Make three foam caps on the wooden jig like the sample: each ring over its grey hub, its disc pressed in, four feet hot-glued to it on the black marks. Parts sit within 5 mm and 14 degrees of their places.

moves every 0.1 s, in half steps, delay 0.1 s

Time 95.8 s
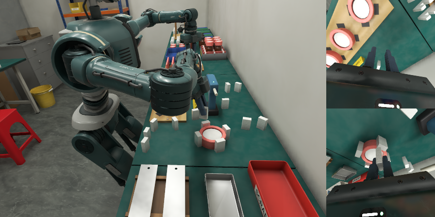C531 R524605406529594481556500583014e500548342 L530586522500600500591500541025e472535570

R439538541500514500500
R464562523501508502500
R485566510
R497554503
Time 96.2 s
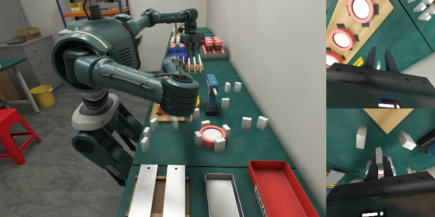C531 R515616412527594479562500579014e502556348 L530586522500600500591500541025e472535570

R499542502e498516506
R500532500
R500518500
hold
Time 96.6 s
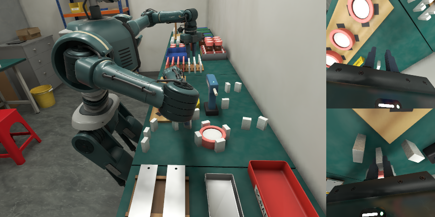C531 R514623412527594479562500579014e502559349 L530586522500600500591500541025e472535570

hold
R500500500
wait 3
R500500500500500500516
hold
hold
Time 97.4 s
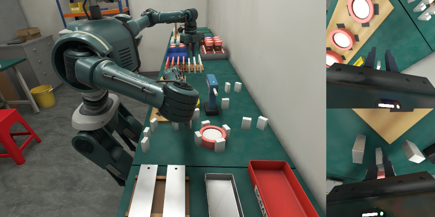C531 R514623412527594479562500579026e502559349 L530586522500600500591500541025e472535570

hold
hold
hold
R492472506
R484442514500498500500
